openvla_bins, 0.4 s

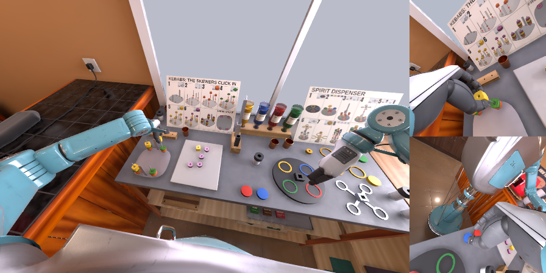R 356 138 437, 0 66 75, -89 35 -31, 10, tips 15 29 124, 16 65 125, 6 44 74. L -218 7 656, 1 66 75, 15 74 -65, 19, tips 15 -28 124, 22 -60 126, 4 -63 125. Base. Head 9 49. Camera 621, 0 -66 -75

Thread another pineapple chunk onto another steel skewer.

128 128 128 128 128 128 28 128 128 128 128 128 128 128 128 128 128 129 130 128 128 128 11 128 128 128 128 128 128 128 128 128 128 128 128 128 128
